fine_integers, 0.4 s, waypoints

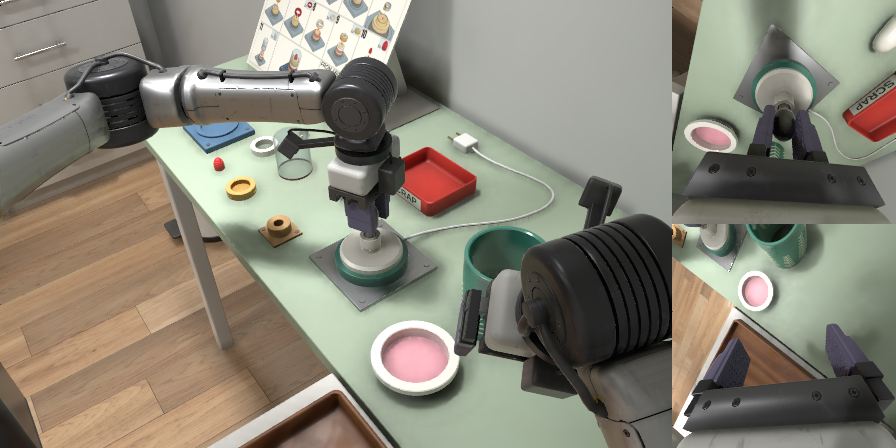R 470 -94 205, 23 42 -88, 70 -70 -16, 94. L 538 237 91, 0 0 -100, 91 42 0, 25. Base. Camera 184 -305 635, 37 66 -65, 83 -55 -9
46991,-9355,20472,-25753,-10056,-5370,9400,53802,23715,9105,-16852,-26502,-18,2456,0,0,0

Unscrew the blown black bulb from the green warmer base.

47008,-9336,20487,-25752,-10056,-5373,9400,53806,23720,9296,-3520,-31205,-6,1873,-6,0,0
